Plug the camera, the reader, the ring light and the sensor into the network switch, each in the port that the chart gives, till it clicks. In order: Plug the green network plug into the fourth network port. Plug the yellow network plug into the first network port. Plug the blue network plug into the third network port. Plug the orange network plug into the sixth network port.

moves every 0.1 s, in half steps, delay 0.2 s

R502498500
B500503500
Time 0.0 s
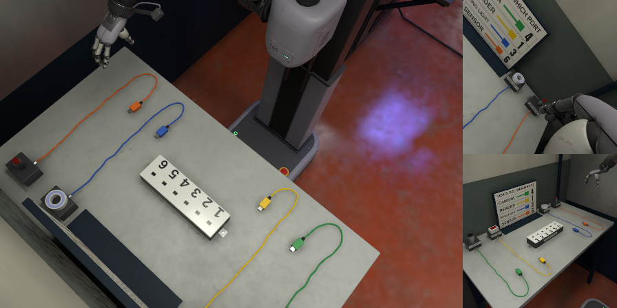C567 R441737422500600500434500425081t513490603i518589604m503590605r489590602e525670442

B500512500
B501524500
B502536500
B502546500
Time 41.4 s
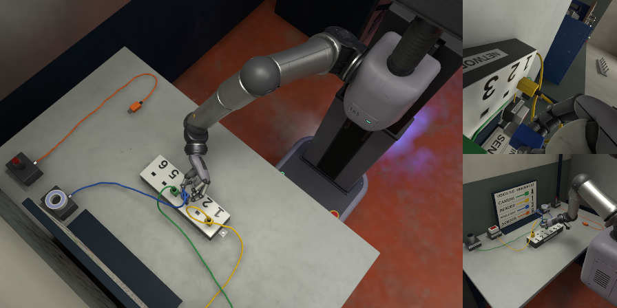C567 R488794342443541429577498437017t514523604i520553605m505552605r492536547e530709386

hold
R502500500
hold
hold
hold
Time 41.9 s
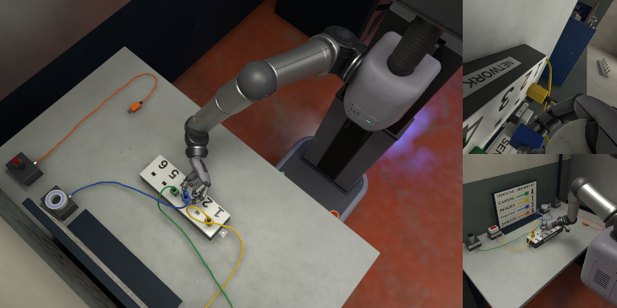C567 R488796342443541429577498437017t514523604i520553605m505552605r492536547e530711386

R502500500504500502500
R502502498508502503500
R502506496510502503500
R502508496
R502510498
R502510500
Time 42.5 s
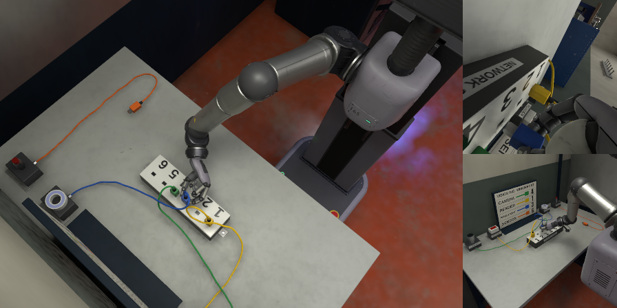C567 R488797342442544431577501436017t514523604i520553605m505552605r492536547e531711385

R502510500
R502512500
R504510500
hold
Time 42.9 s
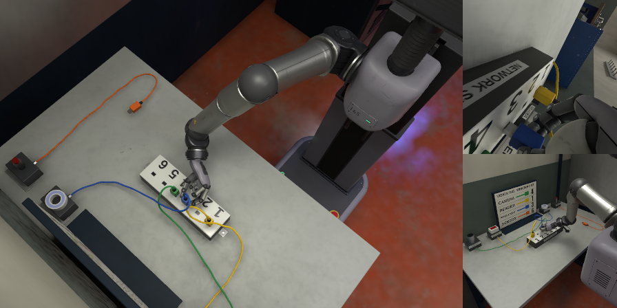C567 R488799342442544432577502436017t514523604i520553605m505552605r492536547e530713385

hold
hold
R498510500498502498500t502521493i499490496m499490496
R498516502496504496500t503524491i499488496m499489495
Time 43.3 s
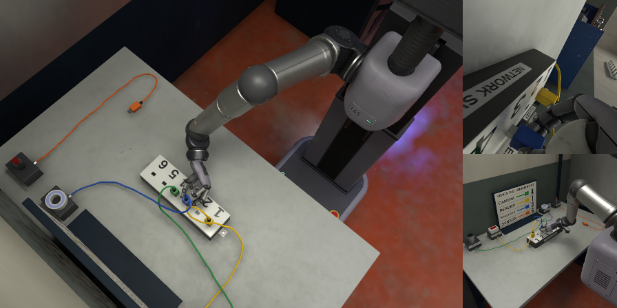C567 R488800342442544432577502436017t512523604i520552605m505553605r492536547e530713385

R496520502496504496500
R498522504498504496500t504524491
R496524504498502496500m500488495
R494526506500502496500
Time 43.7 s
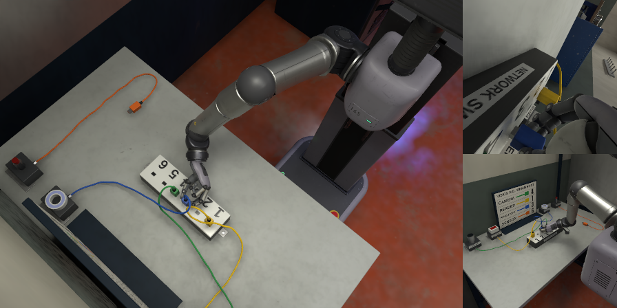C567 R488802342441543431576499435016t511524604i521552605m505553605r492536547e529716385

R494524504
R494524504
Rt508523491i497487495
R494522504t506523491
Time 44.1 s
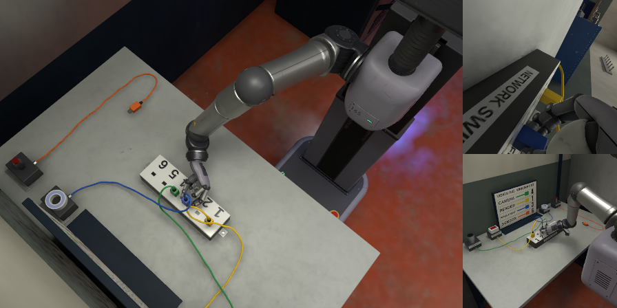C567 R487803342442543431575497434016t509524604i521553606m505553605r492536547e528718386

hold
hold
hold
hold
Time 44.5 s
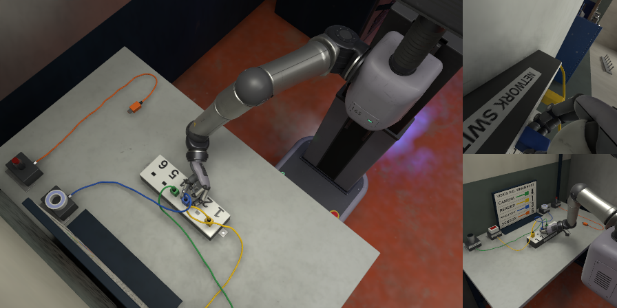C567 R487804342442542431575497434016t507525603i519553605m505554605r492536547e528719386

R498502498
R500492496506500500500
R502490494
R502492496
hold
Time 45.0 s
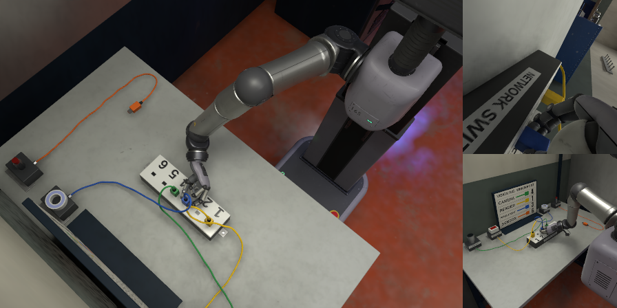C567 R487803342442544432575498434016t509525603i520553605m506554605r492536547e528717386

hold
R502498496t503518494i499490497m499490496
R502500498t501506499i500497499m500497499
Rt500499500i500501500m500501500
R504498502t500498500i499502500m500502500
